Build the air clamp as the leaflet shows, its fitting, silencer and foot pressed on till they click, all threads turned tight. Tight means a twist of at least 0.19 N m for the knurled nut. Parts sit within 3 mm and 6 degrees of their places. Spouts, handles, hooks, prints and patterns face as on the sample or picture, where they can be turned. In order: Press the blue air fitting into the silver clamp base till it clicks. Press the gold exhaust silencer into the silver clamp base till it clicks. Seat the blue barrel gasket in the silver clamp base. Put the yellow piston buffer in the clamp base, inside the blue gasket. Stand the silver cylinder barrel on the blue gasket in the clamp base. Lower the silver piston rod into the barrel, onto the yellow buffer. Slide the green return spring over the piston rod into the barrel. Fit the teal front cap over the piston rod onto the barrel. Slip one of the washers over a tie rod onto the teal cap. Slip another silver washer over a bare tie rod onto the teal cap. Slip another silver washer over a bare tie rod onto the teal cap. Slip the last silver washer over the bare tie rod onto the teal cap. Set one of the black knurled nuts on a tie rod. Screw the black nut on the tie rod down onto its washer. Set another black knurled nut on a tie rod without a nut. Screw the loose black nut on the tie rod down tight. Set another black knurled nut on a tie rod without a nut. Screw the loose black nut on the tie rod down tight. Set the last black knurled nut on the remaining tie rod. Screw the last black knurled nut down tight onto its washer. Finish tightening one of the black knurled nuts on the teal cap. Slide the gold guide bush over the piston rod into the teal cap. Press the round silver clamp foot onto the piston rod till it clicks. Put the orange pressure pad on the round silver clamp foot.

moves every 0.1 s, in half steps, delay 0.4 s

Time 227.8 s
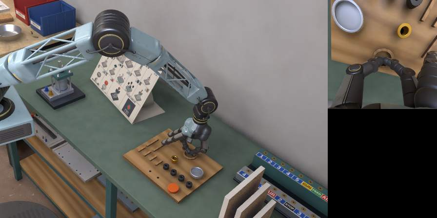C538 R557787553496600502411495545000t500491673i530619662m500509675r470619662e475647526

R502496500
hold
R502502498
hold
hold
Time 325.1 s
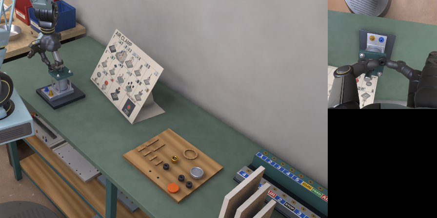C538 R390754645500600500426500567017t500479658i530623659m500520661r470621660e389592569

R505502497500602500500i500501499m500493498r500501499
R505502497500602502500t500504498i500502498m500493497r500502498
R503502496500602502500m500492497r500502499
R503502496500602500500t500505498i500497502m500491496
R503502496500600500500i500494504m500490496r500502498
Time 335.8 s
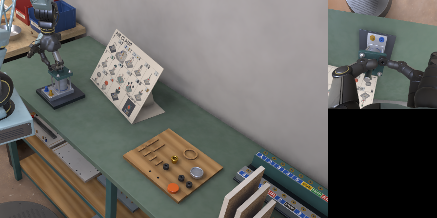C538 R390755645500600499422500563022t500476658i530625657m500522660r470625657e390593570

R502500498500508500500m500495500
R502502498500532500500t500499500m500499499
R503502496500558500500t500501498i500499500m500494496r500499501
R503502496500582500500i500498502m500495497r500497503
R503502496500594500500t500502499i500498502m500494498r500496503
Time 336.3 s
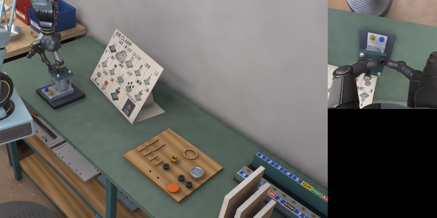C538 R390754645500600499423500563018t500479658i530624658m500520661r470625657e390593570

R505502497500600500500t500503499r500496503
R505500497500600500500i500499501m500494498r500497502
R505502497500602500500t500504499m500493497r500494505
R505502497500602500500t500504498i500498502m500491496r500494505
R505502497500600500500t500505498i500498502r500494505
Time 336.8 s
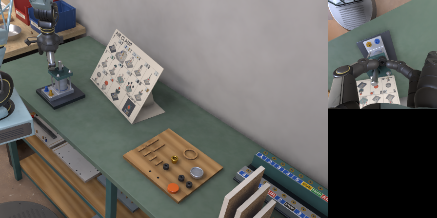C538 R390754645500600499474501596017t500479657i530620661m500519660r470621660e386592570

R505502497500600500500m500490496
R505502497500598500500t500506497i500498501m500489495r500498501
R505502497500570500500i500499501m500488495
hold
Rt500508496i500501499m500487493r500496502
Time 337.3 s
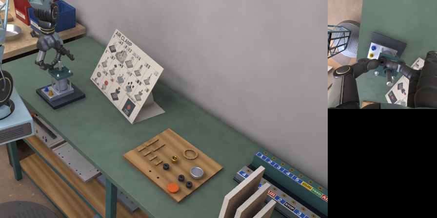C538 R390754645500600499559501581016t500479658i530619663m500519660r470614666e380592572

R503502496
Rt500509496i500499500m500486493r500495503
Rt500505498m500491496r500499501
Rt500501499m500498499r500502499
R503502496502486500500t500499500m500501500
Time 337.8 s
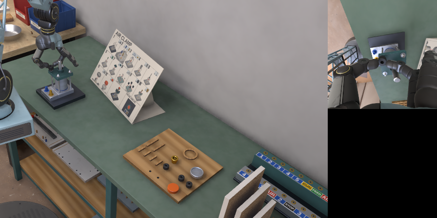C538 R390754645499600500586501551016t500479658i530614666m500519660r470610668e377592572

R503502496502460500500i500506496
R503502496500432502500t500498500m500501500e503512533
R502502498500412502500t500498500m500502500
R502502498500402500500t500498500
R502502498502400500500
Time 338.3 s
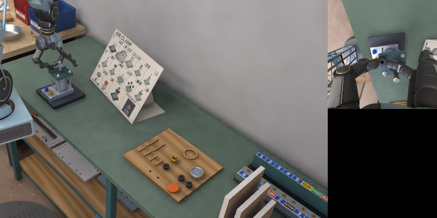C538 R390754645500600500583500557017t500479658i530609670m500519660r470610668e377592572

R503502496500400500500i500506495r500507495
R505502497500400500500i500507495r500509494
R502502498500398500500r500509493
R502500498500398502500i500505496
R502500498500400502500
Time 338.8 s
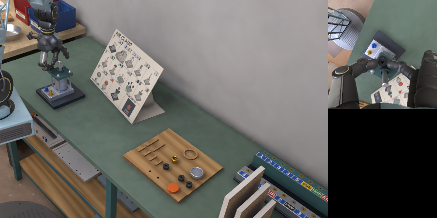C538 R390754645500600500517500599021t500477658i530614666m500521660r470610668e381592571

R504500499502410502500i500503498r500503498
R502502498502444500500i500502498r500504497
R503502496500478500500i500502498
Ri500503497r500502498
Ri500504496
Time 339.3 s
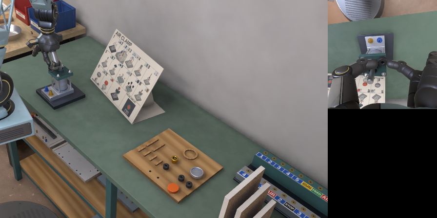C538 R390754645500600499434501575021t500476658i530622660m500521660r470620660e387592570

R504500499i500503497m500499500
Rt500504500m500496500
R502500498500504500500t500505500m500495500
R503502496500522500500i500504496m500499500
R503502496500548502500t500500499m500497498
R503502496500572502500t500502498i500502498m500493496r500496503
